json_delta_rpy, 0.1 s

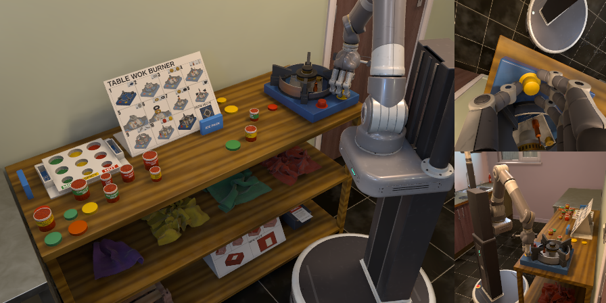R 19 -482 83, 7 12 -99, 65 75 14, 33, tips 0 -28 176, 30 21 178, 0 28 179, -30 21 177. Base. Camera 619 1108 1010, -5 -80 -60, -100 9 -4

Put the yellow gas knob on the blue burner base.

{"arm": {"position": {"x": -0.1, "y": -0.1, "z": 0.9}, "grip": 0.27, "thumb": {"thumb_x": 0.0, "thumb_y": -2.9, "thumb_z": 0.0}, "index": {"index_x": 0.0, "index_y": 4.6, "index_z": 0.0}, "middle": {"middle_x": 0.0, "middle_y": 2.8, "middle_z": -0.5}, "ring": {"ring_x": 0.0, "ring_y": 4.1, "ring_z": 0.0}}}
